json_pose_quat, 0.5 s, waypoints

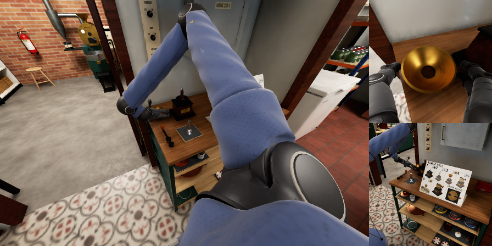R 775 -466 35, 52 -63 -58, -75 -66 5, 142, tips 0 -83 176, 15 81 178, -15 81 178. Base. Head -46 40. Camera 116 -67 576, 53 -55 -65, -72 -70 0
{"arm": {"position": [0.775, -0.466, 0.035], "rotation": [0.207, 0.814, -0.355, 0.411], "gripper": 0.142, "thumb": [0.000, -0.083, 0.176], "index": [0.015, 0.081, 0.178], "middle": [-0.015, 0.081, 0.178]}, "base": [0.000, 0.000, 0.000], "head": [-0.802, 0.697]}

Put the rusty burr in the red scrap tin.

{"arm": {"position": [0.766, -0.457, 0.084], "rotation": [0.167, 0.840, -0.356, 0.375], "gripper": 0.105, "thumb": [0.000, -0.073, 0.177], "index": [0.015, 0.055, 0.178], "middle": [-0.015, 0.057, 0.178]}}
